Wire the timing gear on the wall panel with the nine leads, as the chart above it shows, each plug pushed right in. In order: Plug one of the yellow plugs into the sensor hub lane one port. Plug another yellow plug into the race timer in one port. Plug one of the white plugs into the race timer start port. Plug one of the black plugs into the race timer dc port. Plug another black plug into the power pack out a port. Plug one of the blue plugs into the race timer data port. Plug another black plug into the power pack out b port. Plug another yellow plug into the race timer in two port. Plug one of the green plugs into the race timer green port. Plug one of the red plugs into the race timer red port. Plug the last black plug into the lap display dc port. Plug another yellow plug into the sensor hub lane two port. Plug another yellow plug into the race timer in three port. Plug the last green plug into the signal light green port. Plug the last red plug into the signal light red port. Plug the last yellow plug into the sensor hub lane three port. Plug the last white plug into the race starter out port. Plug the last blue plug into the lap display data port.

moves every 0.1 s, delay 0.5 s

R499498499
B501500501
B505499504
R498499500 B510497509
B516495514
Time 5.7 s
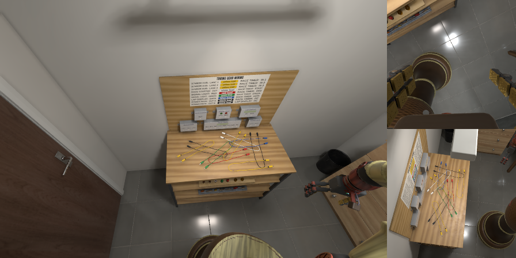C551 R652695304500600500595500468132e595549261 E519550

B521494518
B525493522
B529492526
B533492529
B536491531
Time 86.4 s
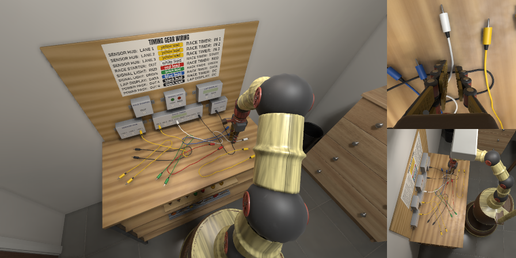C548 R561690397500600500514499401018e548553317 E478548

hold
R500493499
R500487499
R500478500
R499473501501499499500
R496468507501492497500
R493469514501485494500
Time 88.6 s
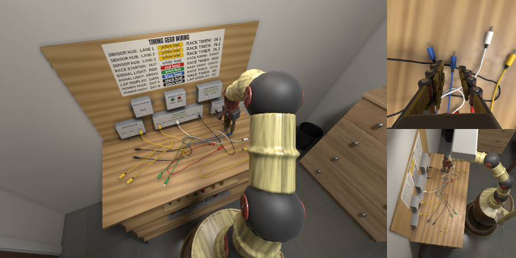C548 R556678410514598510557500418028e542551316 E478548

R505523502498504505500
R500515498500501501500
R498506498
R494501496
R488500493
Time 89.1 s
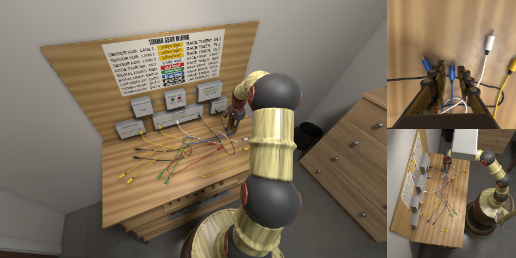C548 R562685413503600501548499412023e548557324 E478548

R485501491
R484501491
R484501490
R485500491
R491498494502500496500
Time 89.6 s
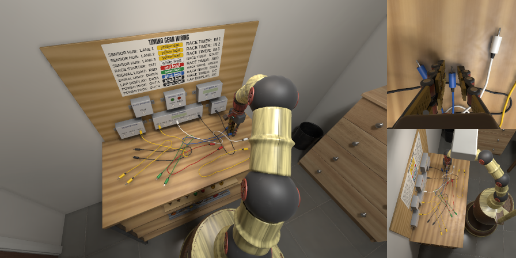C548 R562691413500600500546500411023e549560328 E478548

R498496497504500492500
R501495499505500490500
R502494500505500490500
hold
R500496499501500497500
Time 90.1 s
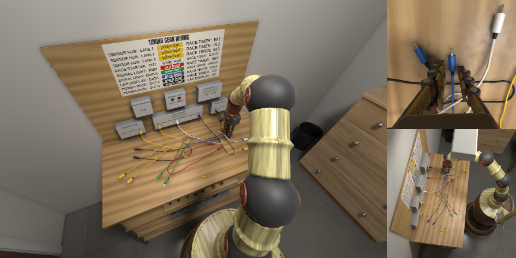C548 R554691409501600501546500411023e546558326 E478548

hold
hold
R500500499
R500502499501500500477
hold
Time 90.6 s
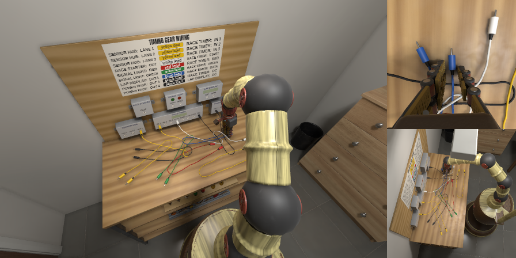C548 R555690409515599508546500411023e542556322 E478548

R500499498500500500500
hold
hold
R500499499
hold
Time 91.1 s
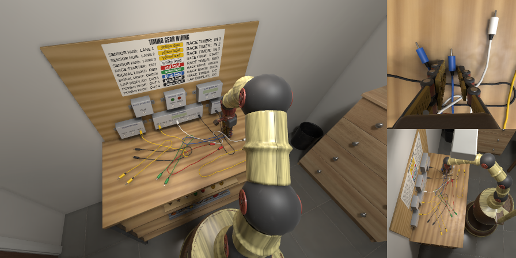C548 R555690409516598508546500411023e542556322 E478548

hold
hold
hold
R500492499
R500484499
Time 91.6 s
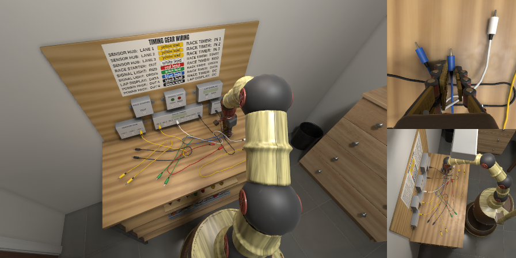C548 R555691409516598508546500411013e542556322 E478548

R497473499500498500500
R493467499500494500500
R486463500500484500500
R478464501500474500500
R472470501499468500500
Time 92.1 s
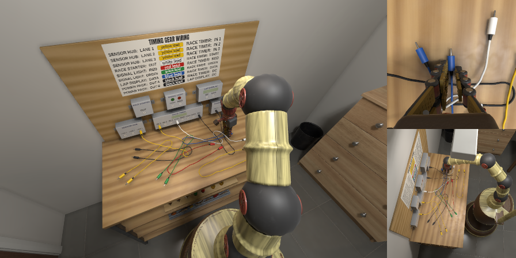C548 R555689409516598508546500411012e542556321 E478548

R469477501499466500500
R467483502500465501500
R466487503500465501500
R464490505500465501500
R463493506500465500500
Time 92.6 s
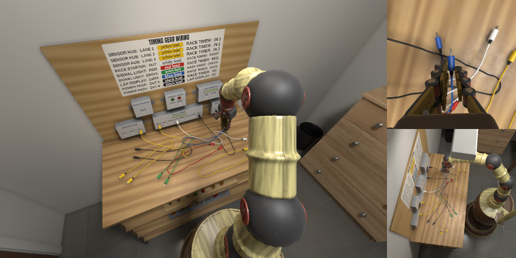C548 R548672409513598512569500427012e540549313 E478548

R462497508500465500500
R461501510499466501500
R461508514499470501500
R463515518500475501500
R471520520501484501500
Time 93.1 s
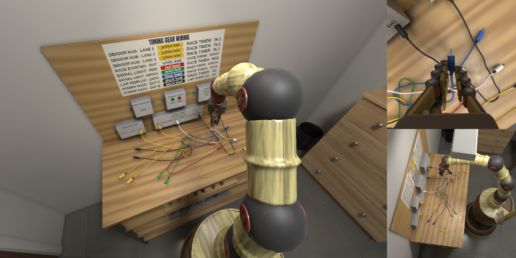C548 R530665412503598517599500483012e536546308 E478548

R480521519
R489517514
R495512509
R499505504
hold
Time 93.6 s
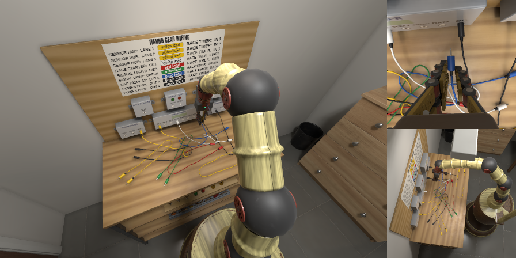C548 R510670419494599515593500537012e531550316 E478548

hold
hold
hold
hold
R501499500
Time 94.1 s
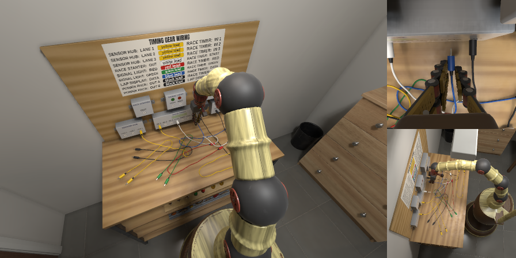C548 R506677425493599515592500539012e528556324 E478548

hold
hold
R501498499
hold
hold
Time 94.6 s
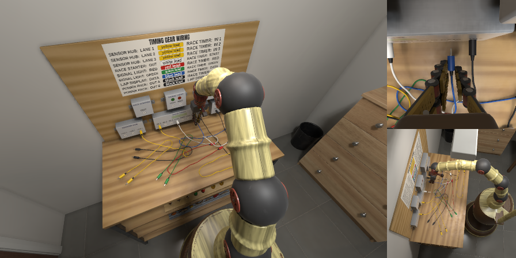C548 R506678425493599516592500539012e528556324 E478548

R500498500
R499498502
R498498504499499499500
R498498505
R498498505
R499498504
R499498504
R498498504501500501500
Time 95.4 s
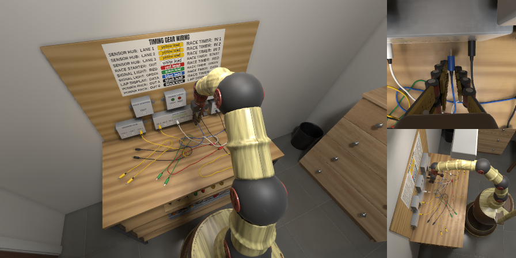C548 R506678425493599515592500539012e528557325 E478548

R498498504
R498498503
R499498502501500500500
hold
hold
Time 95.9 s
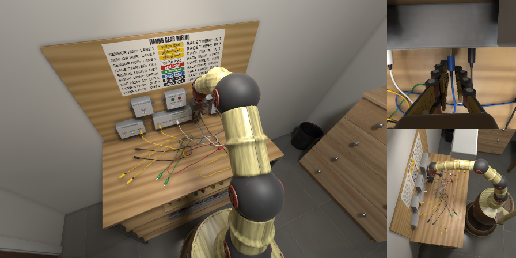C548 R505677428494599514592500540012e527558327 E478548

R499498502
R498497504
R497497506501500501500
R497497506502500501500
R497496507503500501500
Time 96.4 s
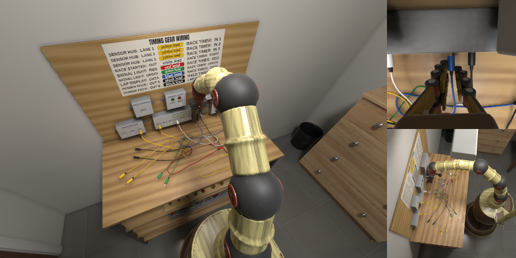C548 R504678429494599515592500539012e527559328 E478548

R497496508
R497496508
hold
hold
R499497502501500500500
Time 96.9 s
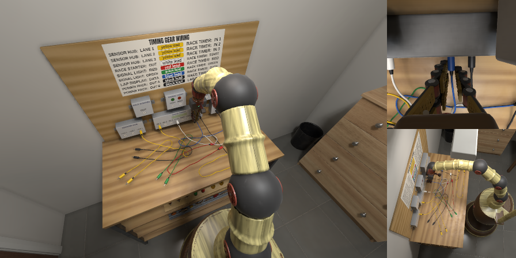C548 R503678431494599515592500539012e526560330 E478548

R500498499500500500516
hold
hold
hold
hold
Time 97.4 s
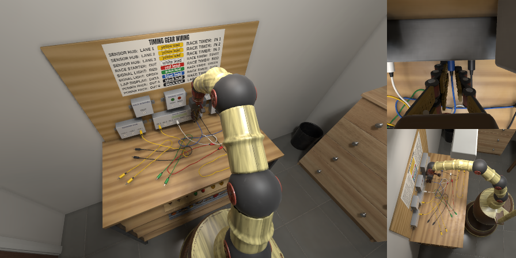C548 R503678432494599515592500539012e526560330 E478548

hold
hold
hold
hold
hold
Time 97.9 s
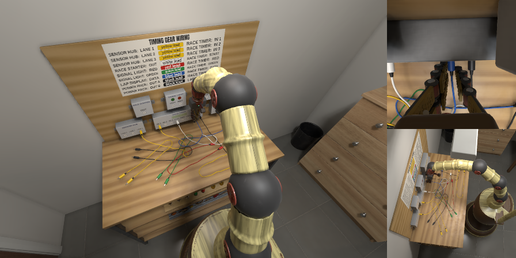C548 R503677431494599515592500539015e526560329 E478548

R502493495
R501487490
R496481483500499500500
R487480475500498500500
R474482469500494500500
R463485467500489500500
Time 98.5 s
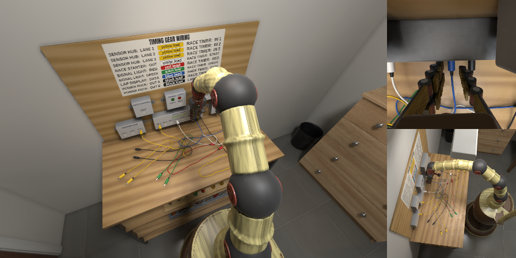C548 R503677431494599515592500539028e526560329 E478548

R456489468500485500500
R453493469500484500500
R452495470499483500500
R452496471499482500500
R452497472499482501500
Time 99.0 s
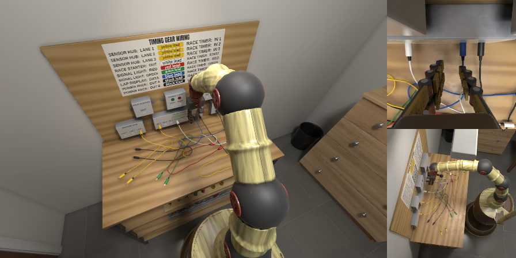C548 R498670421493599515590500543028e525553320 E478548

R451499472500482501500
R451499473500482501500
R451500474499481501500
R451501475499481501500
R451503476500481501500
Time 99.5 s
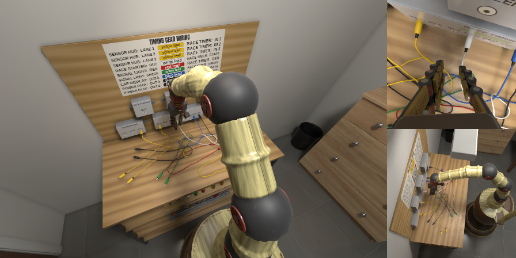C548 R474666405490599513574499567028e518549311 E478548

R452504476500480502500
R454506477499480502500
R460508480499482501500
R467510484500485501500
R480511490500491501500
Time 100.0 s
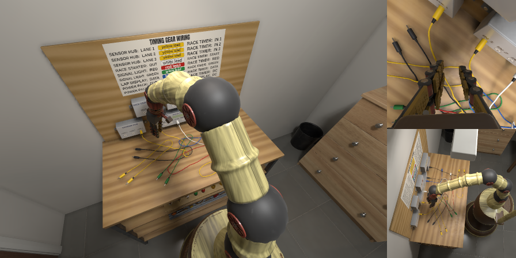C548 R447667391486599508547499588028e509550308 E478548

R491510495500496501500
R498506499
hold
hold
hold
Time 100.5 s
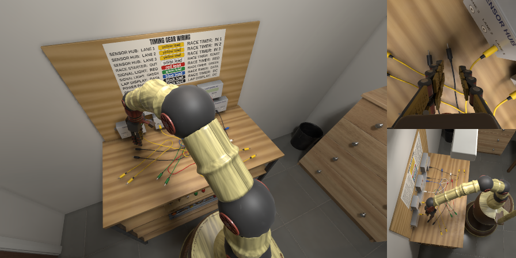C548 R425672380484599503516500599028e499555308 E478548

hold
hold
R502498500
hold
hold
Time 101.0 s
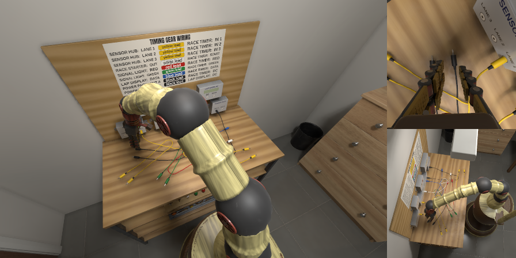C548 R422675379483599502512500599028e497556309 E478548

R502498499
hold
R502499500500499500494
R502506502500496500500
R502515503500493501500
R502522503500494501500
R502524502500496500500
R502521501
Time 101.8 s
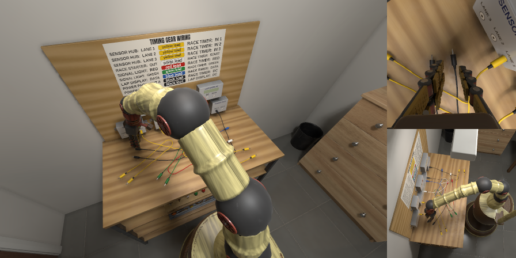C548 R422675379483599502512500599028e497556309 E478548

R501517500
R501511499
R501507499
R501503499
R502502499
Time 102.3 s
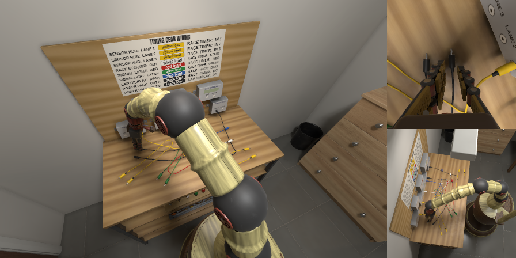C548 R423685381483599500503500600022e495560313 E478548

R501501499500499501477
hold
R501501500500500500500
hold
hold
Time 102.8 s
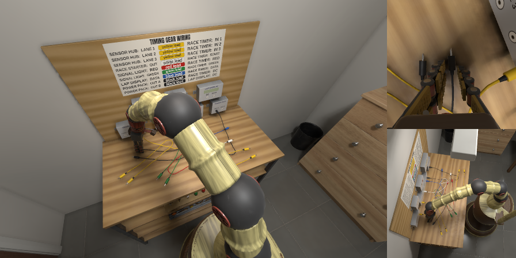C548 R423690381483599500503500600022e493563315 E478548

hold
R502500500
hold
hold
hold
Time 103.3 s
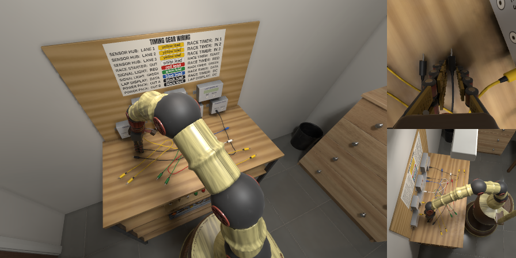C548 R422691381483599500503501600015e493564316 E478548

hold
hold
R502493499
R503485500
R508474502501501500500
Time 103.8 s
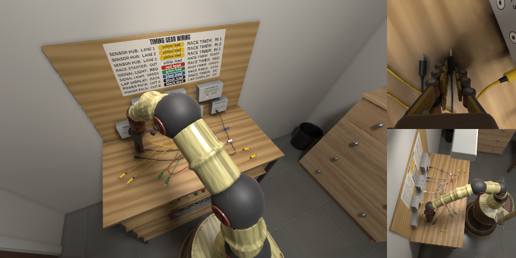C548 R423691381483598500503501600012e493564315 E478548

R517468504500504500500
R530468509500508500500
R541471514500512500500
R548477517499514500500
R551481518499514499500
R552486518500514499500
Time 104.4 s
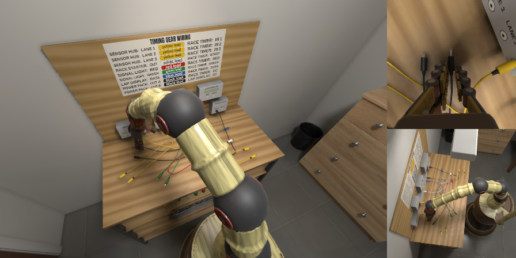C548 R425684381482598501504500600012e495561313 E478548

R552488518500514499500
R552489519500514499500
R553490519500514499500
R553492520501513499500
R553493520501513499500
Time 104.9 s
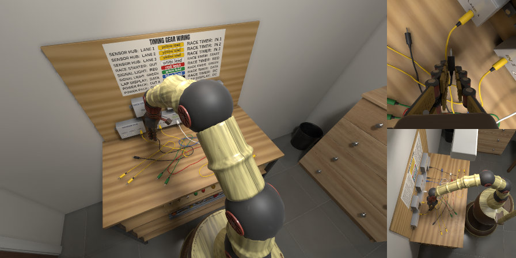C548 R447672390482598504526501596012e508552310 E478548

R553493520500513499500
R553494520500513499500
R553496520500513499500
R553496520500513499500
R553496521500512499500
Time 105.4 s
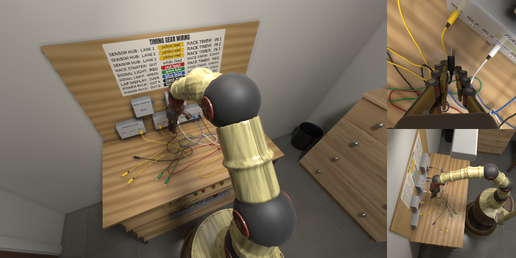C548 R474667400484598509549500587012e519548309 E478548

R553497521501512499500
R552499522501513500500
R552500522501513500500
R552500522500512499500
R551500523500511499500
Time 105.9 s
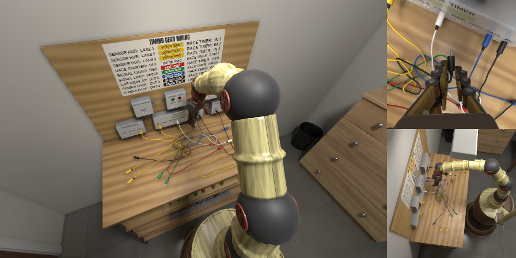C548 R502665411487598511569501573012e529548312 E478548

R550502524501511499500
R549505525501511499500
R547508527501510499500
R543511528501508499500
R532515527
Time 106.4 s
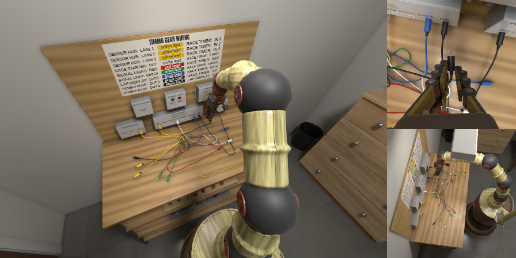C548 R529666423489598514583501555012e538551318 E478548

R518517524501502499500
R506516518
R498511511501500499500
R497504504
R498500500
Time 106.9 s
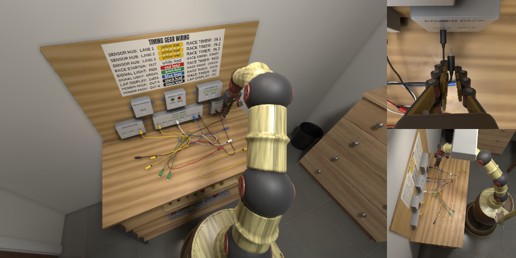C548 R553671438492598515591501540012e547559330 E478548

hold
hold
hold
hold
R498498498
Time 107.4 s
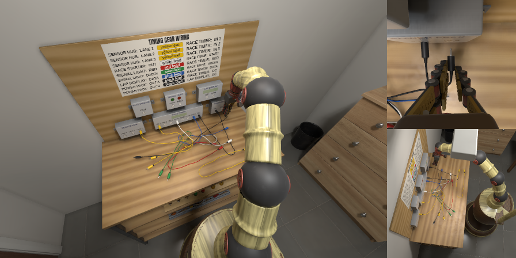C549 R556678445493598516592500540012e549567338 E478548

hold
R498498498
hold
hold
hold
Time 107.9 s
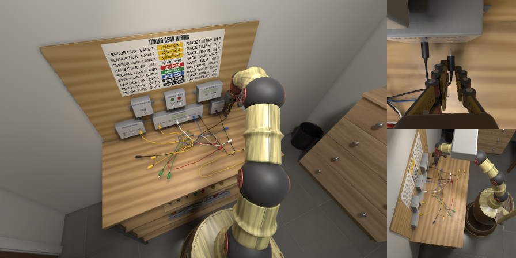C548 R555678445493598516592500540012e549567338 E478548

hold
R499498501
R498498503
R497498504
R497497504
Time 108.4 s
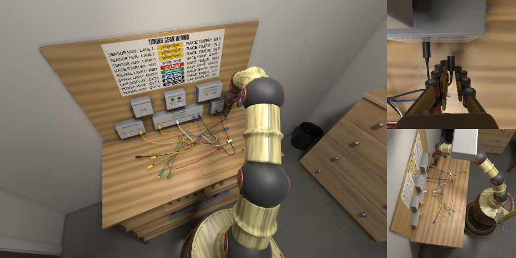C548 R555678445493598516592500540012e549567338 E478548

R498497505
R498497505
R497498504501500500500
R497498504
R497497503
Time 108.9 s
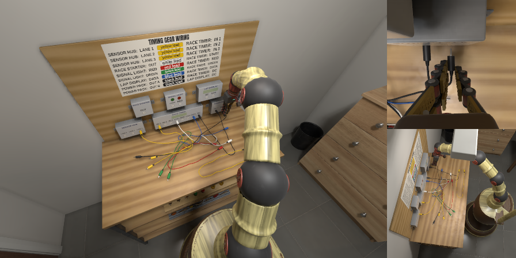C549 R554678447493599516592500540012e548568339 E478548

hold
hold
hold
hold
R498497501
